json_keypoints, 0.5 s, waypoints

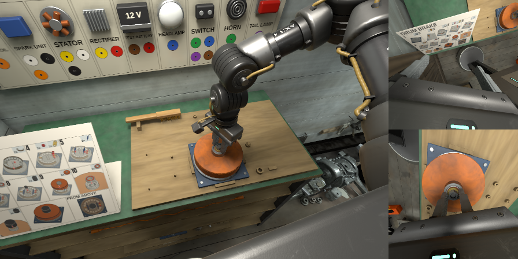R 437 -214 118, 0 0 -100, 93 36 0, 27. L 372 342 496, 16 -15 -97, -55 -84 4, 110. Base. Head -18 50. Camera 123 -24 631, 61 -20 -77, -31 -95 0
{"right": {"points": [437.1, -214.9, 238.0, 415.1, -223.0, 118.0, 458.8, -205.9, 118.0]}, "left": {"points": [352.8, 360.8, 612.6, 336.7, 288.2, 498.2, 408.1, 396.7, 493.2]}, "base": [0.0, 0.0, 0.000], "head": [-0.317, 0.879]}

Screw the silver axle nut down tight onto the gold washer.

{"right": {"points": [437.4, -214.9, 238.3, 432.6, -223.6, 118.3, 441.3, -205.6, 118.3]}, "left": {"points": [353.2, 360.9, 613.3, 336.7, 288.2, 499.0, 408.0, 396.8, 493.6]}, "base": [0.0, 0.0, -0.001]}
